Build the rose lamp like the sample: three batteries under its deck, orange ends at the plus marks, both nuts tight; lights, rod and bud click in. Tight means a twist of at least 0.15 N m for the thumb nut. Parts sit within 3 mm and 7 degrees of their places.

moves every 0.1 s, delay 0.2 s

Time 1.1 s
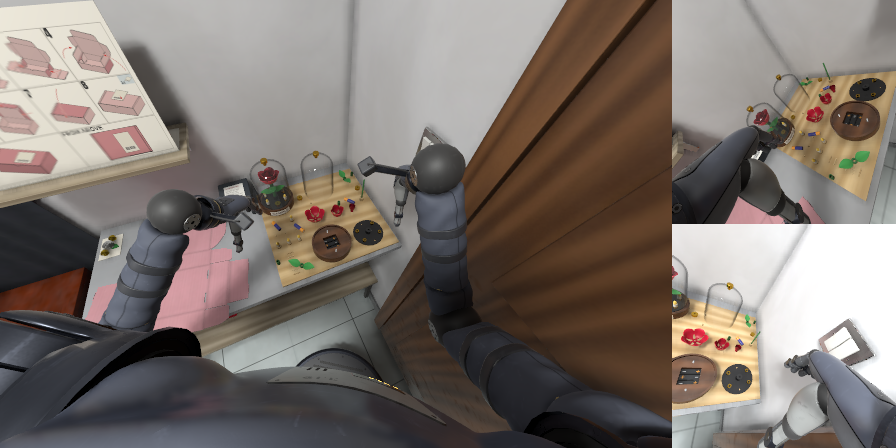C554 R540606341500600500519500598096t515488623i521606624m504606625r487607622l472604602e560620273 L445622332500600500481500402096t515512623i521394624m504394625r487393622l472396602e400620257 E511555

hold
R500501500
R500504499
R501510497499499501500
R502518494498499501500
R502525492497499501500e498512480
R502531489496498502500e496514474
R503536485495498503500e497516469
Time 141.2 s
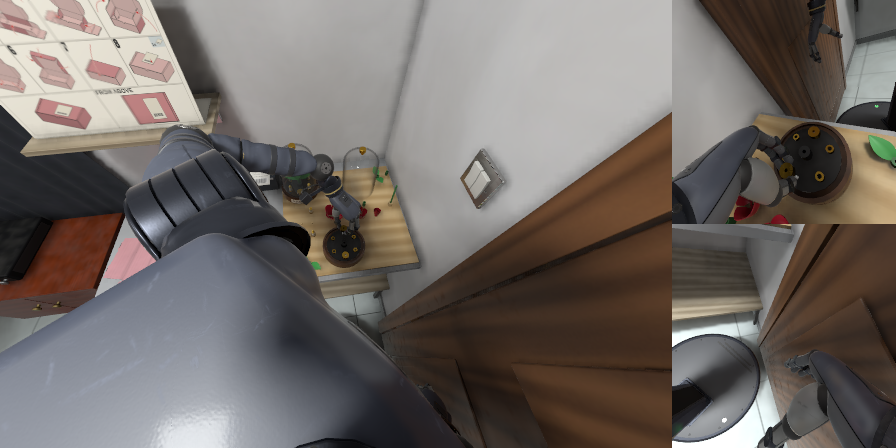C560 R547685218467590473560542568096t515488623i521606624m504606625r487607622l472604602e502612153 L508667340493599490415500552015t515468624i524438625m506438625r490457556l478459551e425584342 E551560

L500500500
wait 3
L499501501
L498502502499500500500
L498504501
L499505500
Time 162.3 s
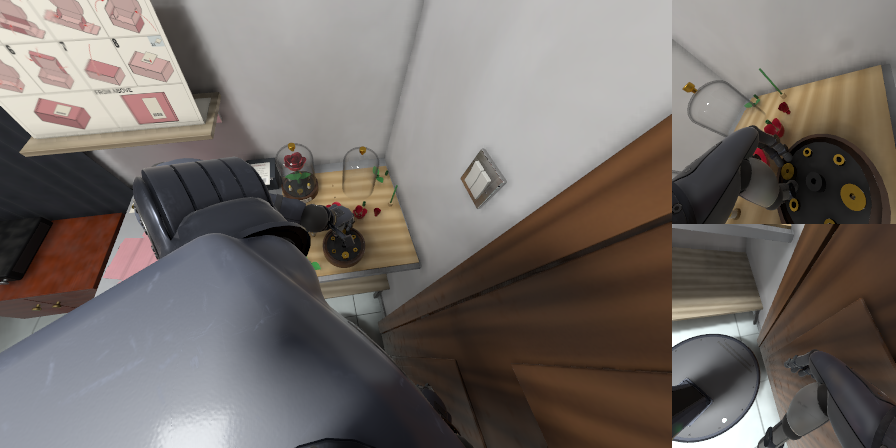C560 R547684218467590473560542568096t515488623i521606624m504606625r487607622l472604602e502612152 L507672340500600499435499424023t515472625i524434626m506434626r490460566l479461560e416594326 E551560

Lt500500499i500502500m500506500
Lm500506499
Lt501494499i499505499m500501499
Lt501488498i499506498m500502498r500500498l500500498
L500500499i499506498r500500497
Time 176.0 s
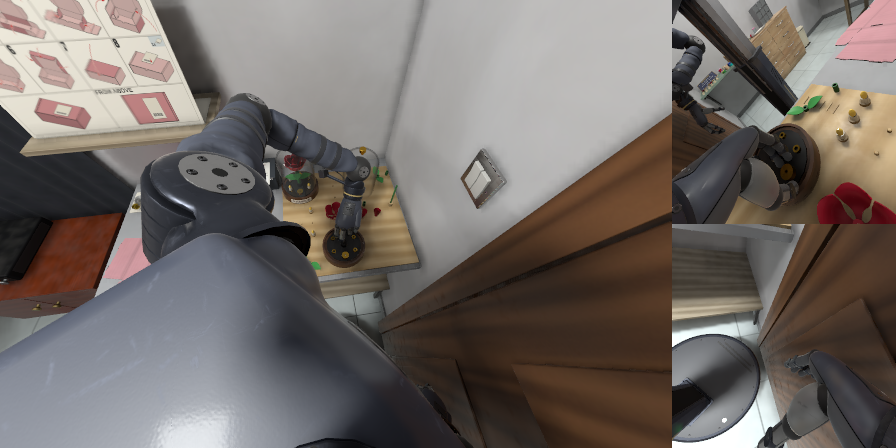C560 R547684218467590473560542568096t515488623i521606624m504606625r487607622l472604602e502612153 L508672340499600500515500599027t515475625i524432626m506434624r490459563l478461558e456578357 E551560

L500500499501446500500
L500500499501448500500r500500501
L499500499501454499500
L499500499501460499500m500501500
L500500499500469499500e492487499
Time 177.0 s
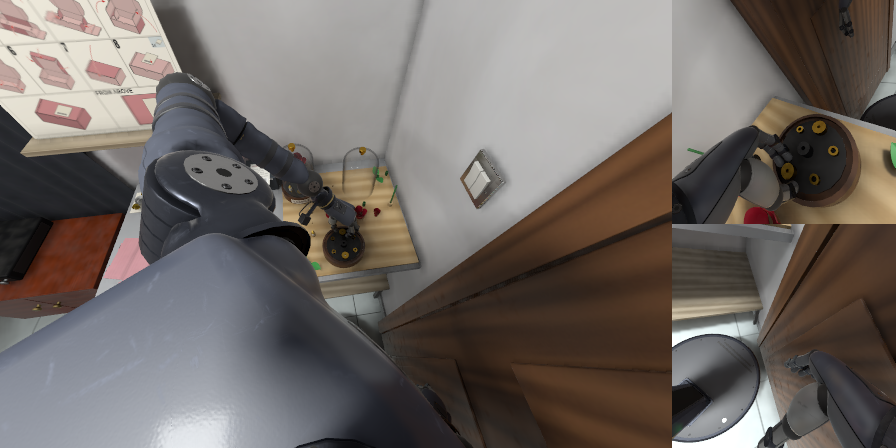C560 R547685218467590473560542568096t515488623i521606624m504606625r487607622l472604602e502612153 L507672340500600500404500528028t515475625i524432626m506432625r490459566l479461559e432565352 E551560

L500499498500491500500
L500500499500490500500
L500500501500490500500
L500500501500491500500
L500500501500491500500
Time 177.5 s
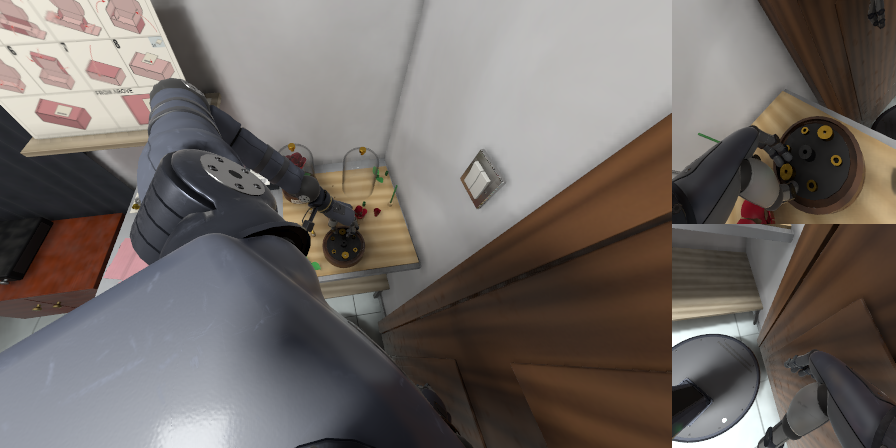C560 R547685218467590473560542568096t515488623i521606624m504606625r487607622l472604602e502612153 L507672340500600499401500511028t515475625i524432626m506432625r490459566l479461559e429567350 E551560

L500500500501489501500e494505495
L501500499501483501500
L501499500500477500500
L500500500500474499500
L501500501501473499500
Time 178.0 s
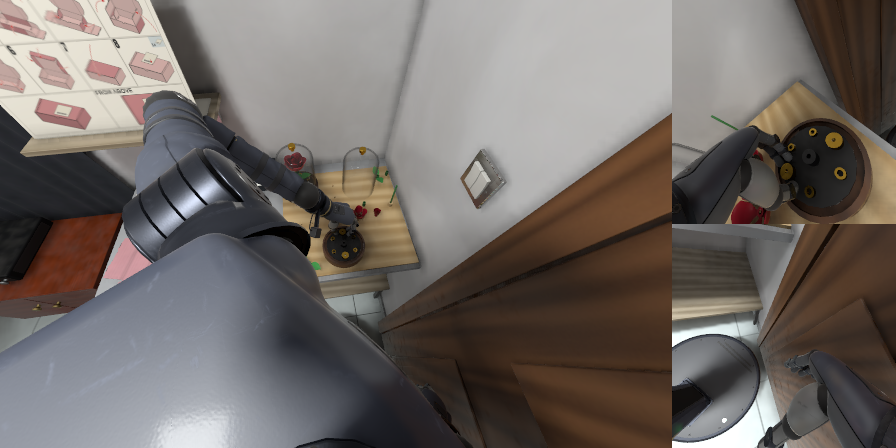C560 R547685218467590473560542568096t515488623i521606624m504606625r487607622l472604602e502612153 L507672340499600500401499486028t515475625i524432626m506432625r490459566l479461559e425570347 E551560

L501500500500464500500
L501500500500454500500
L500501499501465500500
L500501499501485500500
L500500500
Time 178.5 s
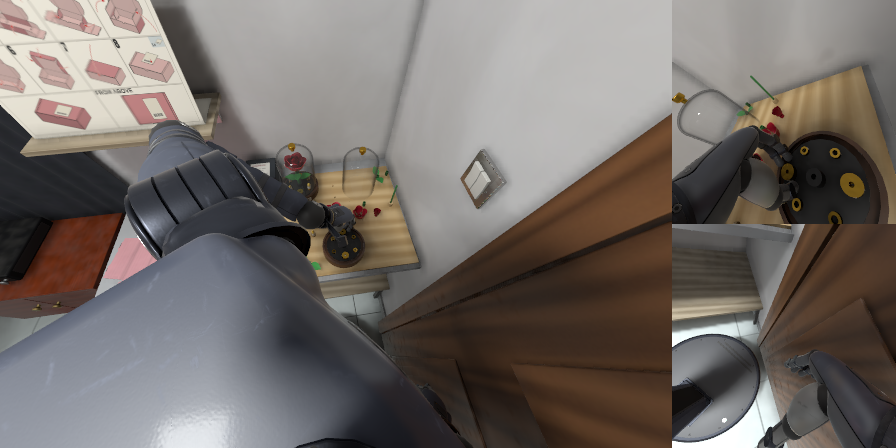C560 R547685218467590473560542568096t515488623i521606624m504606625r487607622l472604602e502612153 L508672340500600499430500428028t515475625i524432626m506432625r490459566l479461559e422581341 E551560

Lt500496500i500504500m500502500
Lt500494500i500506500m500505500
Lt500494500i500506500
Lt500495500i500506500m500505500
Lt500500499i500506500m500505500
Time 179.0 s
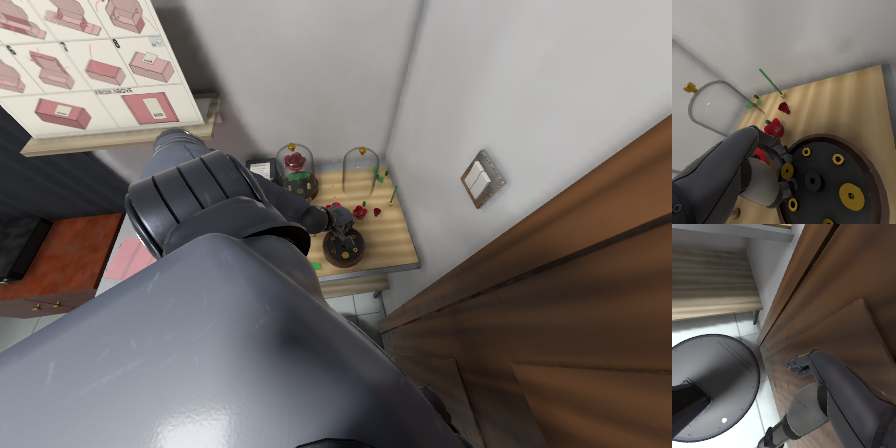C560 R547685218467590473560542568096t515488623i521606624m504606625r487607622l472604602e502612153 L507672340500600500435500424020t515471625i524436626m506435625r490459566l479461559e423584339 E551560

Li500501499m500505500
Lt501493498i499503498m500501499
Lt501487497i499504498m500502498r500500498l500500498
L500500499500502500500t501486497i499506499m500502498r500500497
L500501500500519500500m500504498l501500497
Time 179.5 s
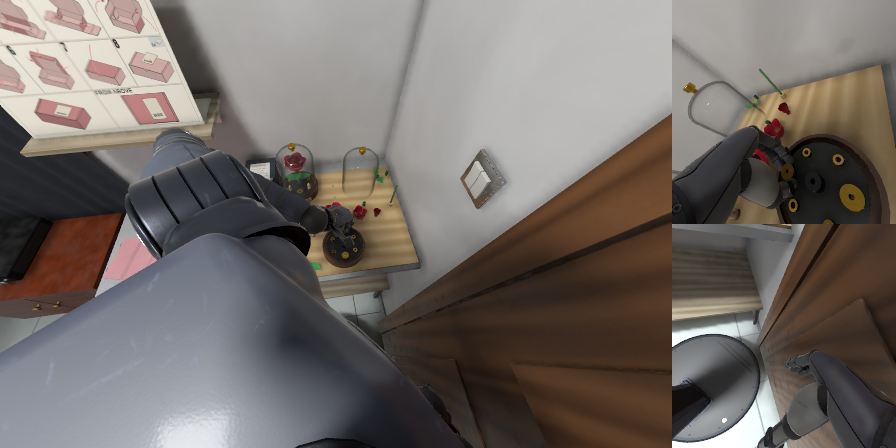C560 R547685218467590473560542568096t515488623i521606624m504606625r487607622l472604602e502612152 L507672340500600500435500424017t515470624i524439625m506438625r490459566l479461559e423584339 E551560

L501501501499540500500t501489497i499507498r500500497
L500501501499542500500t502488497m500505498r500500497l501499498
L500501500500534500500t502487497l500500498
L500501500500529500500r500500497l500500498
L500501499499527500500l500500498
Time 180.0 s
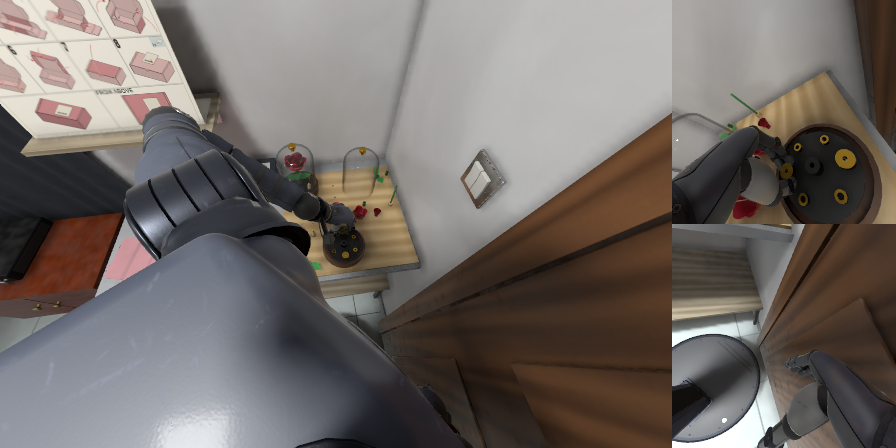C560 R547685218467590473560542568096t515488623i521606624m504606625r487607622l472604602e502612153 L508673340500600500406500465015t515469624i524439626m506438625r490459561l479460555e423575343 E551560

L500501499499521500500
L500501500500514500500i498507498r500499498l500499498
L500501499500510500500
L500501499500509500500
L500501499499509500500t501487496r499499499l500499499
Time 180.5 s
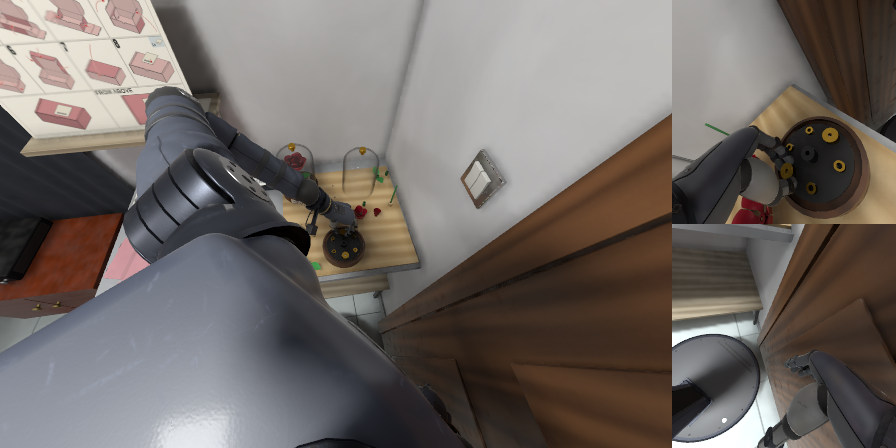C560 R547685218467590473560542568096t515488623i521606624m504606625r487607622l472604602e502612153 L508673340500600500400500503015t515469625i524439626m506439625r490459558l479460553e426569348 E551560

L500501499499510500500
L500501499500510501500e510495506
L500501499500509501500r500499499
L499501499500509500500e507498504
L500501500500509500500
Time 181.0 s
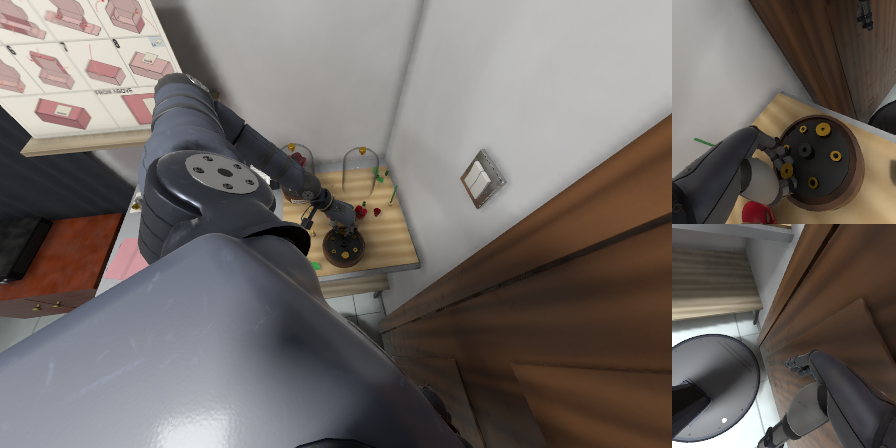C560 R547685218467590473560542568096t515488623i521606624m504606625r487607622l472604602e502612153 L508673340500600500402500520015t515469625i524439626m506439625r490458557l478458551e431565352 E551560

L500501500500510500500
L500501499500510500500
L500501499500520500500
L500501499499534500500
L500501499499543500500
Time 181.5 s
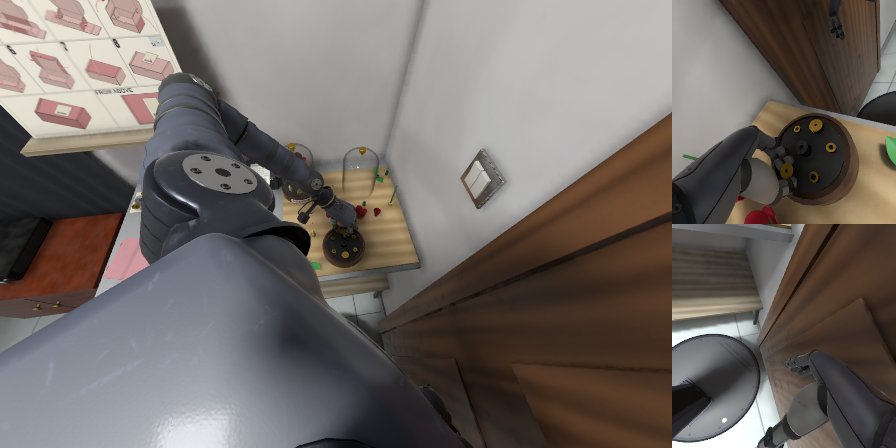C560 R547684218467590473560542568096t515488623i521606624m504606625r487607622l472604602e502612153 L508672341500600500408500538015t515469624i524439626m506439625r490457556l478458551e433566353 E551560

L500501499500550500500
L500501499500554500500
L500501499500556501500
L500501499500556501500e541513508
L499501499500555501500
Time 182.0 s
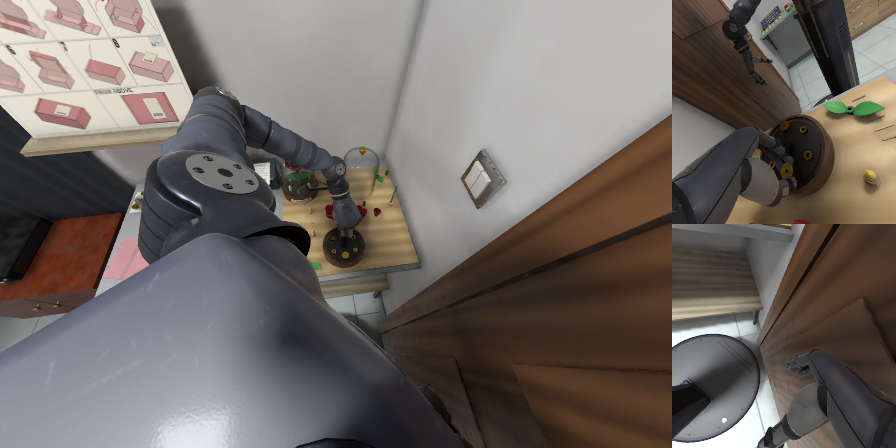C560 R547684218467590473560542568096t515488623i521606624m504606625r487607622l472604602e502612152 L508672340501600500470500596015t515469625i524439626m506439625r490457556l478458551e443573355 E551560

L499501499500556501500t500487497m500502500
L498501500501556501500e538506503
L499501500501556501500
L499501500501556501500
L499501500501555501500e527500500
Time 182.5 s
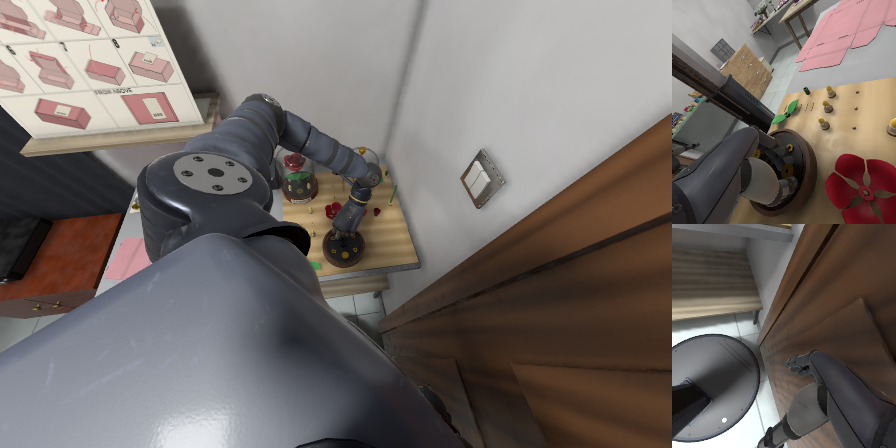C560 R547685218467590473560542568096t515488623i521606624m504606625r487607622l472604602e502612153 L508672340501600499567500574015t515469625i524439626m506439625r490457556l478458551e463578358 E551560

L499501500500555500500e525495501
L499501501500548500500
L499500500501527500500
L500500500501508501500
L500501501500501501500
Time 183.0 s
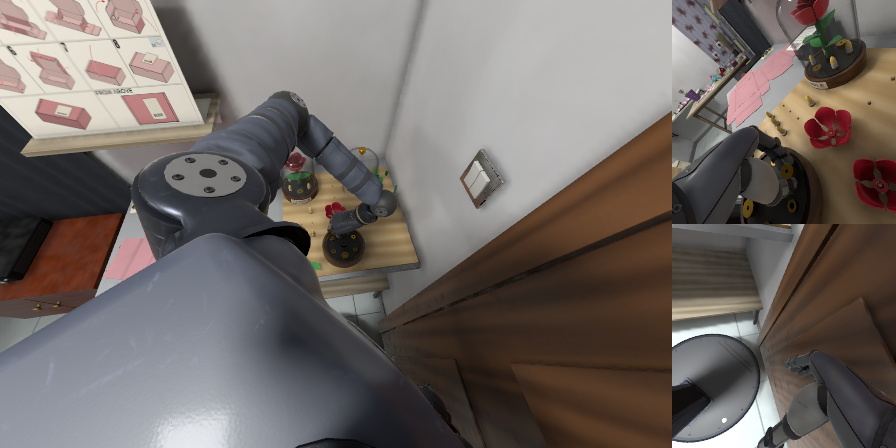C560 R547685218467590473560542568096t515488623i521606624m504606625r487607622l472604602e502612153 L507673340500600499599500489015t515469625i524439626m506439625r490457556l478458551e475577359 E551560

hold
hold
L499500501t500491498i500505499m500502499
L499499501t500498500i500501500m500501500
Lt500501500i500499500m500499500
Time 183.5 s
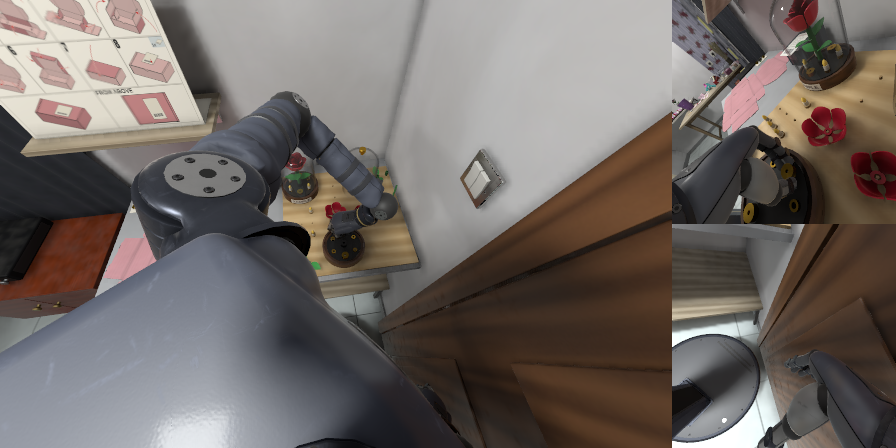C560 R547685218467590473560542568096t515488623i521606624m504606625r487607622l472604602e502612153 L508673340499600500599501486016t515469625i524439626m506439625r490457556l478458551e477577359 E551560

L500499501500496500500t500502500i499497500m500497500
L500499500500477500500t500503500i500496500m500496500
L499500499500456500500t500504499i500494500m500494500r500500501l500500501e488502500
L500501500500447500500i500495500r500500503
L500500500500446500500t501502499r500501503l501502505
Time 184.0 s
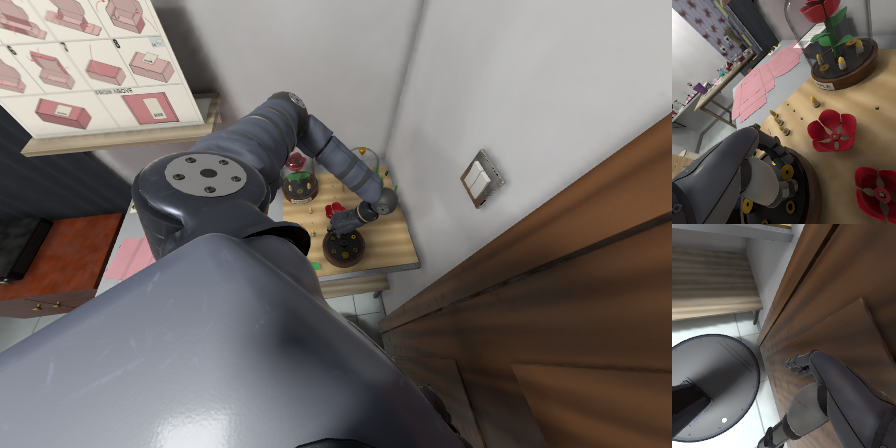C560 R547685218467590473560542568096t515488623i521606624m504606625r487607622l472604602e502612153 L507672340499600500600501510023t514473625i524436626m506436625r490457556l478458551e475577359 E551560

L500500500500445500500r500502507l500501503e472498500
L500500500501445499500t501500500l501503504
L500500500501446499500i500500499r500500504l501502503
L499500499500446500500t500499500r500500502
L501500499500445499500r500500502l500500502e462490495
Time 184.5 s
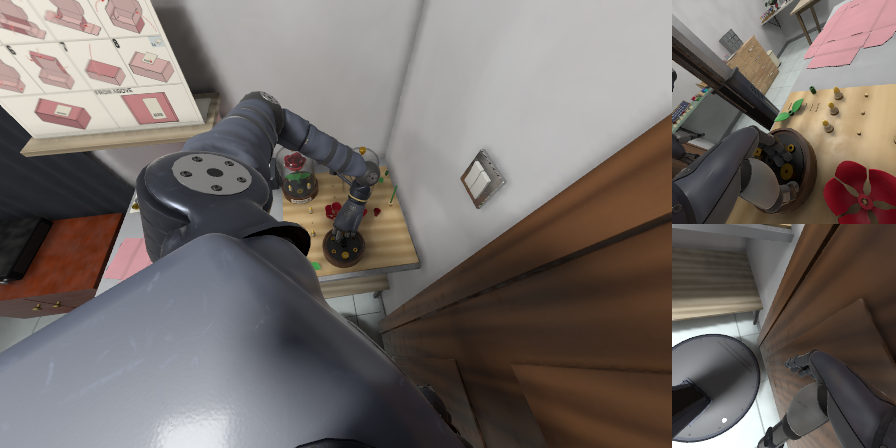C560 R547685218467590473560542568096t515488623i521606624m504606625r487607622l472604602e502612153 L507672340499600500543500590029t515475624i523431626m506432625r490460563l479461556e462577358 E551560

L502501498500445499500
L501501499500445499500m500498501
L500500499501446499500m500499500l500499501
L499499499501450500500
L499499499501454500500e481483495
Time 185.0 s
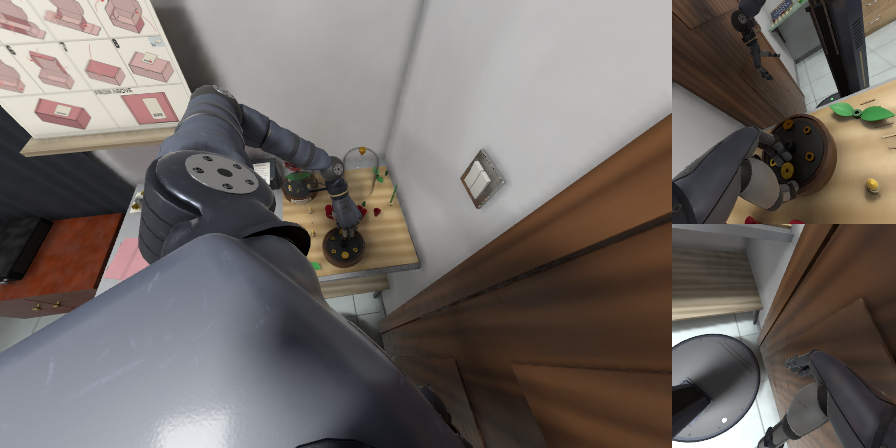C560 R547685218466590473560542568096t515488623i521606624m504606625r487607622l472604602e502612153 L507672341499600499444500583028t515475624i523432625m506432626r490460566l479462559e441572355 E551560

L500500498500464499500
L502499498500479499500
L501500499500489500500
L500500500501492500500
L500500499500492500500
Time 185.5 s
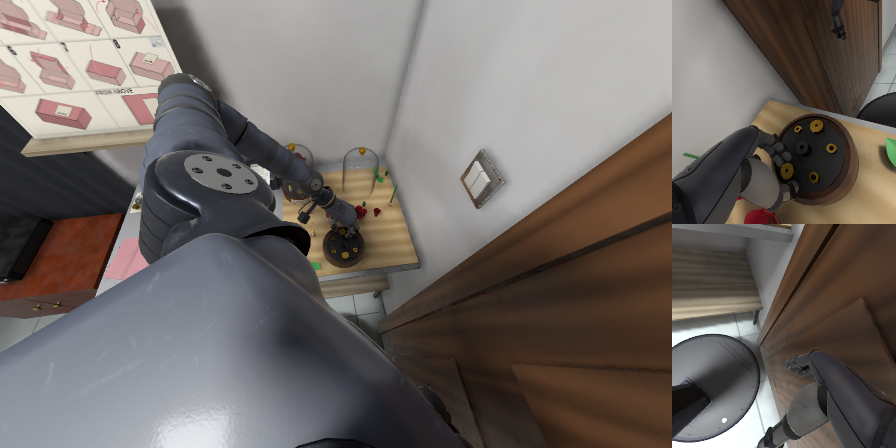C560 R547685218467590473560542568096t515488623i521606624m504606625r487607622l472604602e502612153 L508672341499600500405499532029t515475624i524432625m506431625r490460566l479461559e432566353 E551560

L500500498500492500500
L500500499500492500500
L500500499500491500500
L499500500500491500500
L499500501500491500500
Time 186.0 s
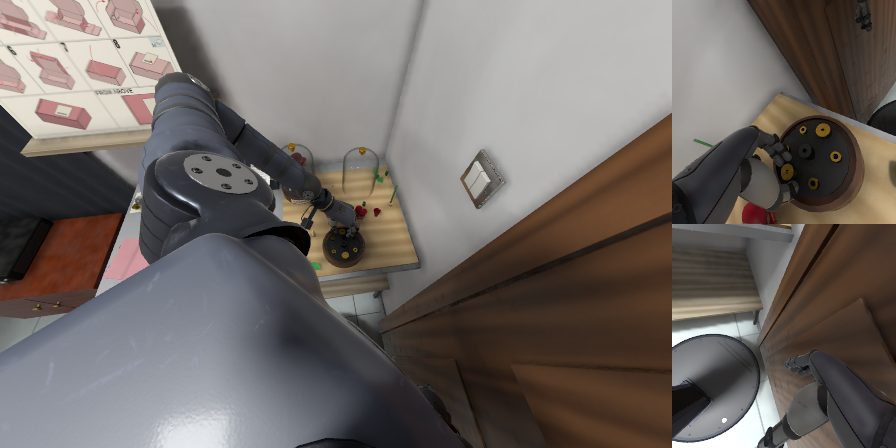C560 R547685218467590473560542568096t515488623i521606624m504606625r487607622l472604602e502612153 L508672340500600500402500518029t515475624i524432625m506431625r490460566l479461559e432565352 E551560

L500500501500492500500
L501500500500492500500
L501500500500491500500
L500500500500487500500e494505495
L500500500501481500500
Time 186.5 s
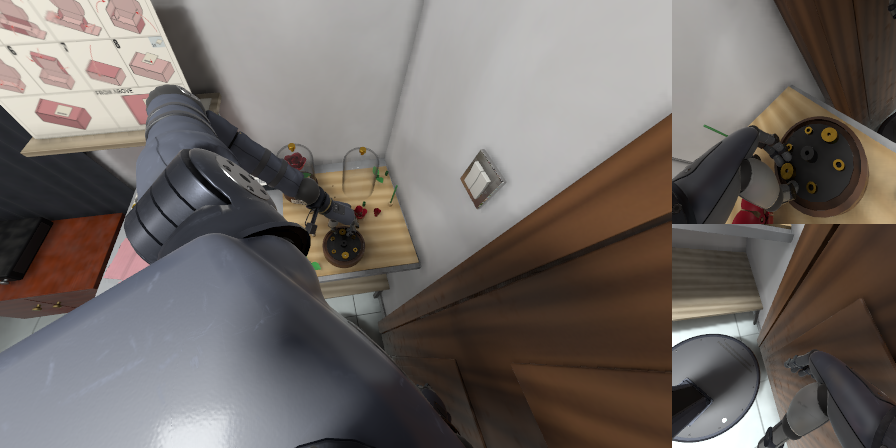C560 R547685218467590473560542568096t515488623i521606624m504606625r487607622l472604602e502612153 L507672340499600499400499502029t515475624i524432625m506431625r490460566l479461559e427569349 E551560

L501499501501476500500
L501499500500473500500
L501500500500469500500
L500501500500458500500
L500501500501457500500
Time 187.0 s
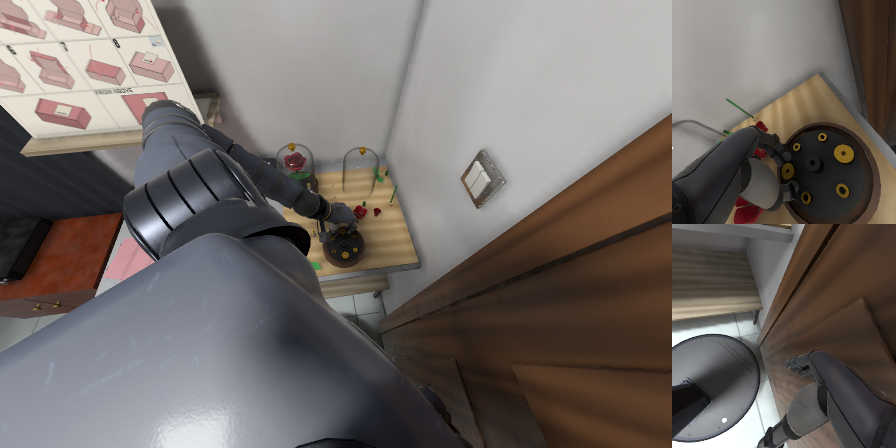C560 R547685218467590473560542568096t515488623i521606624m504606625r487607622l472604602e502612153 L508672340499600499408499461029t515475624i524432625m506431625r490460566l479461559e423573345 E551560

L500501499501475500500
hold
hold
L500500500t500495500i500503500m500505500
hold
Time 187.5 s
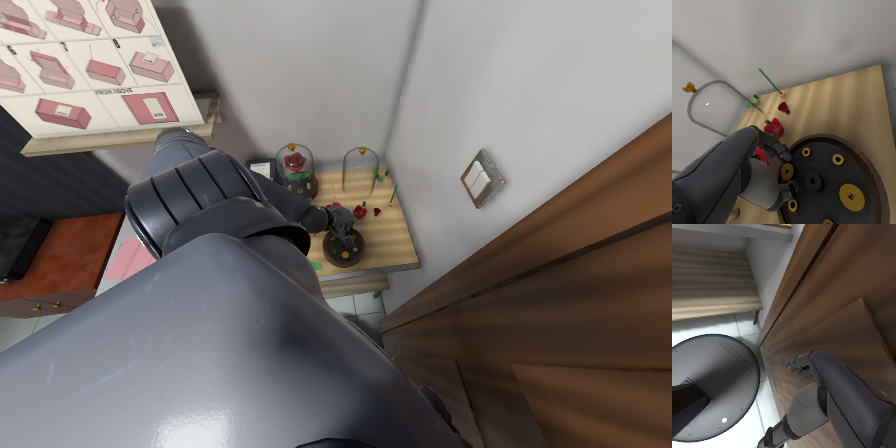C560 R547685218467590473560542568096t515488623i521606624m504606625r487607622l472604602e502612153 L507673340500600500435500424029t515475624i524432625m506431625r490460566l479461559e423584340 E551560

Li500504500m500505500
Lt500496500i500504500m500505500
Lt500501500m500505500
Li500504500m500503500
Li500504501m500500499
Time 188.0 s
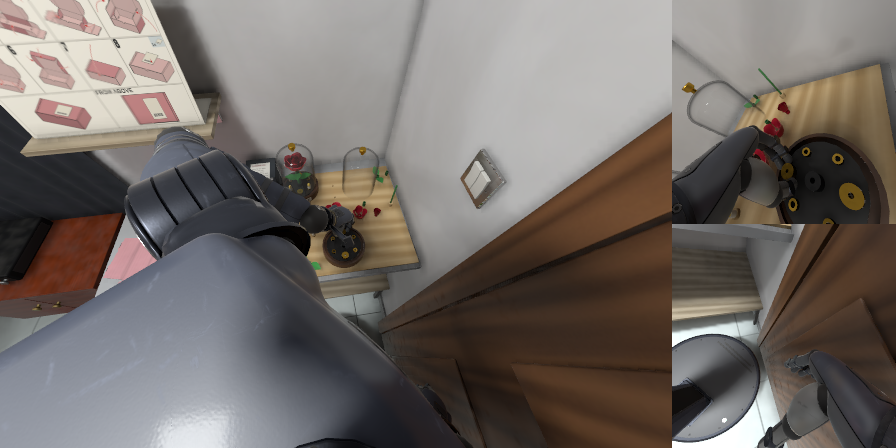C560 R547685218467590473560542568096t515488623i521606624m504606625r487607622l472604602e502612153 L507672340500600500435499424019t515470625i524437625m506437626r490460566l479461559e423584340 E551560

Li500504500
Lt500497499i500500499m500502499
Lt500493499i499502499m500505499r500500499l500500499
Li499501499r500500497l501500497
Lt500494499i499503499
L500500500500508500500t500493498i500504499m499505498r500500497
L500501500500530500500r500500497l500500498
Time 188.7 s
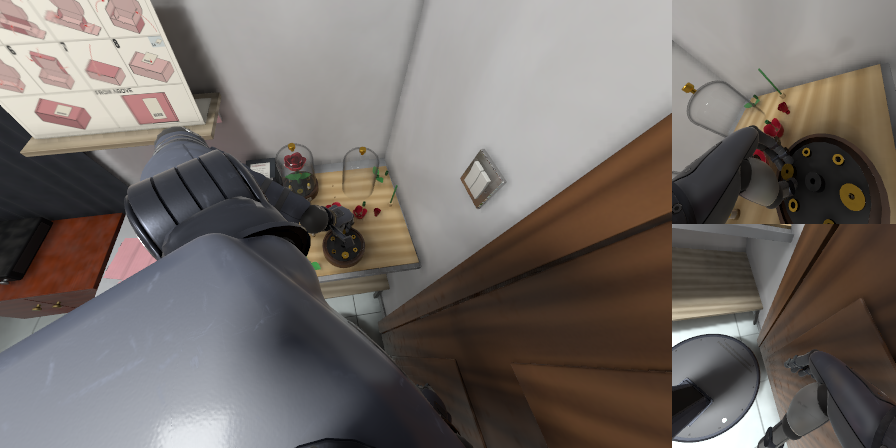C560 R547685218467590473560542568096t515488623i521606624m504606625r487607622l472604602e502612153 L508672340500600500435499424017t515470624i523439625m507439625r490460565l479461558e423584340 E551560

L500501500500543500500t500492498l500500498
L499501500499539500500t500491498r500500497l500499498
L499501500499531500500t500490497i499504498m500505498r500500497l501499498
L499501499499528500500t499489497i499505498m500506498l500499498
L499501500499524500500r500499498l500499498
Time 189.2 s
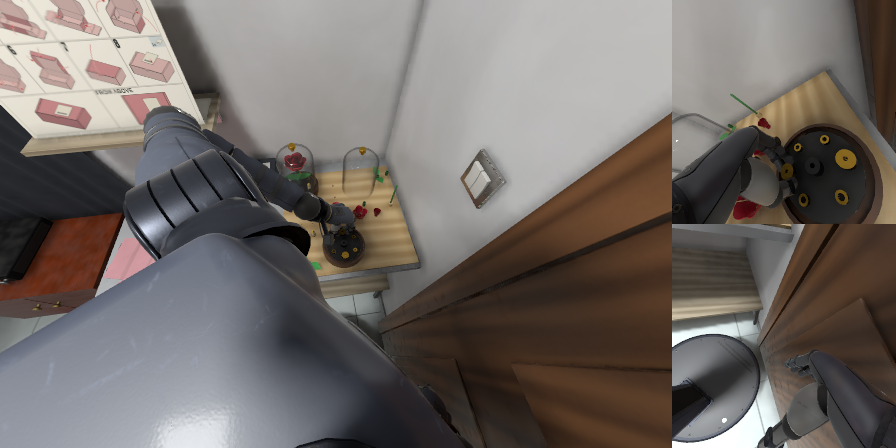C560 R547685218467590473560542568096t515488623i521606624m504606625r487607622l472604602e502612153 L508673340499600500406499465016t516470624i524439625m506440625r490460560l479460555e423574344 E551560

L499501500500517500500r500499498l500499498
L499501500500511500500
L500501499500509500500
L500501500500509500500r499499499l500499499
L500501499499509500500
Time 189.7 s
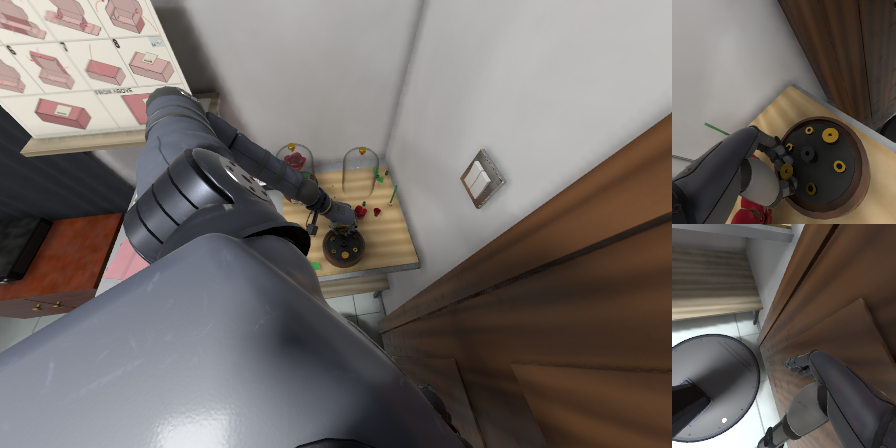C560 R547685218467590473560542568096t515488623i521606624m504606625r487607622l472604602e502612153 L508673340500600500400500503015t516469624i524439625m506439625r490459557l479459552e427569349 E551560

L500501499500509500500
L499501499500509500500e510494506
L499501499500508500500
L499501500500508501500
L499501500500509501500
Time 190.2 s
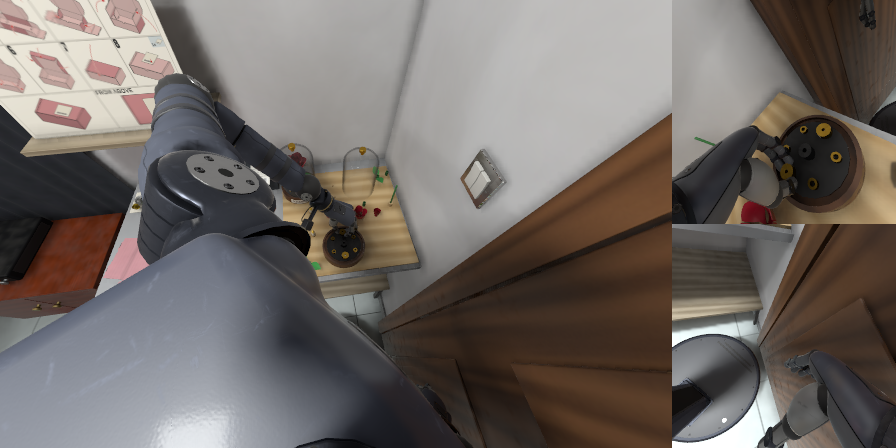C560 R547685218467590473560542568096t515488623i521606624m504606625r487607622l472604602e502612153 L508673340500600500402500519015t516469624i524439625m506439625r490458556l478458551e432565352 E551560

L499501500499509500500
L499501500499509500500
L499501500500514500500t498490497i499505499m500507497r500499500
L500501500500528500500
L500501500500540500500
